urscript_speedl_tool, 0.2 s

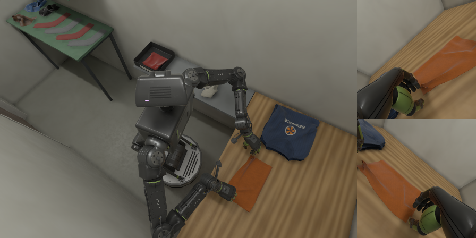R 225 1073 71, 12 99 3, 91 -9 -41, 25, tips 15 27 124, 21 67 125, 4 67 125, -13 67 122, -28 69 109. L 384 1073 294, 5 100 -8, -75 9 66, 25, tips 15 -27 124, 21 -67 125, 4 -67 125, -12 -67 122, -28 -68 109. Base. Camera 1170, -4 90 43, 100 4 0

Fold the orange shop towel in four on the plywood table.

speedl(in_tool([0.000, 0.016, 0.002, 0.04, 0.01, -0.27]), a=5) # right
rq_move(110) # right
set_thumb([0.000, -0.065, 0.000]) # right
set_index([0.000, 0.065, 0.000]) # right
set_middle([0.000, 0.061, 0.000]) # right
set_ring([0.000, 0.060, 0.000]) # right
set_little([0.000, 0.065, 0.000]) # right
speedl(in_tool([0.000, 0.000, 0.000, 0.00, 0.00, 0.00]), a=5) # left
rq_move(190) # left
set_thumb([0.000, 0.000, 0.000]) # left
set_index([0.000, 0.000, 0.000]) # left
set_middle([0.000, 0.000, 0.000]) # left
set_ring([0.000, 0.000, 0.000]) # left
set_little([0.000, 0.000, 0.000]) # left
set_base([0.000, 0.000, 0.00])
